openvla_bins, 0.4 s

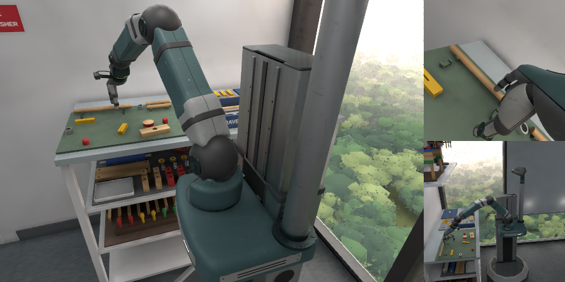R -413 -156 1086, -9 90 43, -49 -42 77, 50, tips 15 2 124, 15 91 125, 7 44 74. Base. Camera 460, 1 -87 -49

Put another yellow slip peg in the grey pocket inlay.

147 145 94 122 143 173 145 128 126 128 128 130 128 128 128 128 128 128 128
